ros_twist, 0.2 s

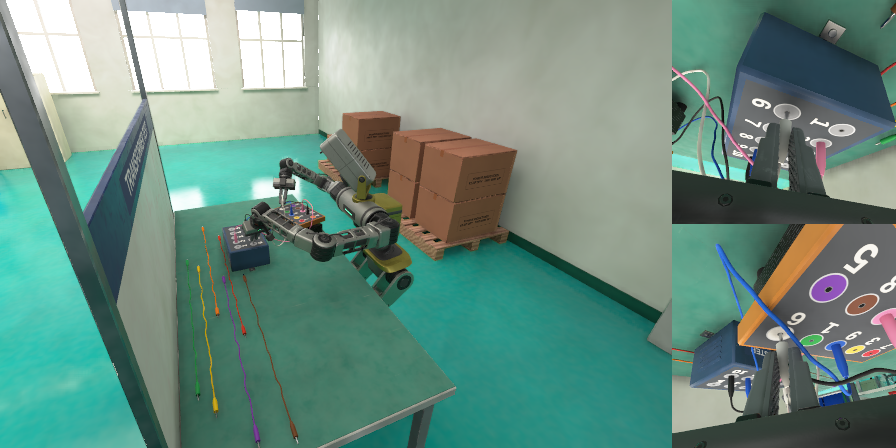R 319 -357 163, 32 55 -77, -87 50 0, 10. L 527 -84 137, 10 -56 -82, 98 17 0, 10. Base. Camera 734 1214 858, -37 -81 -46, -91 41 2

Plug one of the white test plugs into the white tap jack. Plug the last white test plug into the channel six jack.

right_twist: {linear: {x: 0.000, y: -0.003, z: -0.013}, angular: {x: -0.02, y: -0.02, z: -0.01}}
right_gripper: {position: 0.000}
left_twist: {linear: {x: -0.003, y: 0.003, z: -0.010}, angular: {x: 0.00, y: 0.00, z: 0.00}}
left_gripper: {position: 0.000}
cmd_vel: {linear: {x: 0.000, y: 0.000}, angular: {z: 0.00}}
